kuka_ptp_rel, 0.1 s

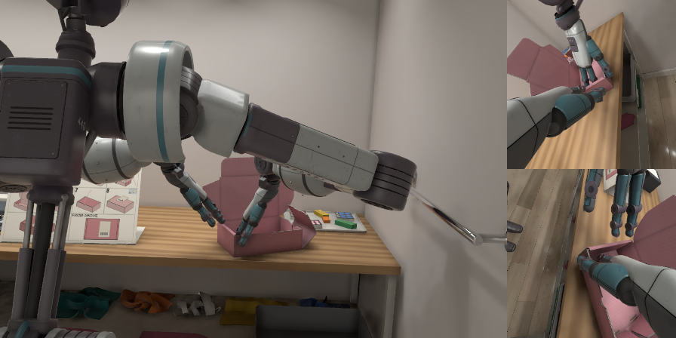R joints 46 70 -35 117 65 -76 -27, 545 -424 847, -9 -47 -88, 46 76 -46, 58, tips 90 108 107, 46 178 118, 8 195 119. L joints 84 17 -81 119 38 -91 40, 514 -160 898, 4 27 -96, -64 75 18, 57, tips 88 -108 107, 46 -177 119, 8 -194 120. Torso joints 474. Base. Camera -930 -379 1329, 98 1 -17, 2 -100 3

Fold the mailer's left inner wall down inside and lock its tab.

R: PTP_REL {A1 0.12, A2 0.11, A3 0.14, A4 0.08, A5 0.15, A6 -0.04, A7 -0.02}
R: GRIP(43.3)
L: PTP_REL {A1 -0.07, A2 -0.14, A3 -0.40, A4 -0.45, A5 -0.41, A6 0.42, A7 0.03}
L: GRIP(57.7)
SET_torso({t1 -1.4})
